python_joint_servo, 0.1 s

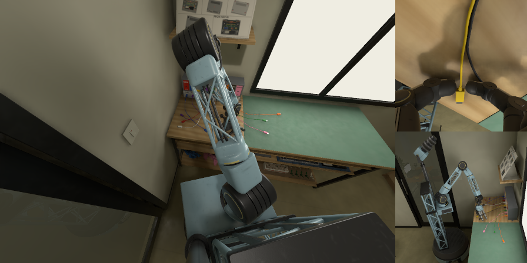R joints -20 46 -42 128 52 30 10, 506 -155 788, -11 -7 -99, 31 -95 4, 13, tips 0 -20 158, 30 125 156, 0 17 160, -30 125 157. Torso joints 485. Base. Camera 11 189 1626, 56 -12 -82, -21 -98 0
arm.servo_j([-0.345, 0.811, -0.728, 2.237, 0.915, 0.523, 0.166])
arm.gripper.move(0.013)
arm.move_thumb(0.000, -0.020, 0.158)
arm.move_index(0.030, 0.125, 0.156)
arm.move_middle(0.000, 0.017, 0.160)
arm.move_ring(-0.030, 0.125, 0.157)
torso.move(0.485)
base.move(0.000, 0.000, 0.000)

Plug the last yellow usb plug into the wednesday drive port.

arm.servo_j([-0.339, 0.812, -0.722, 2.241, 0.917, 0.519, 0.157])
arm.gripper.move(0.014)
arm.move_index(0.030, 0.126, 0.156)
arm.move_middle(0.000, 0.018, 0.160)
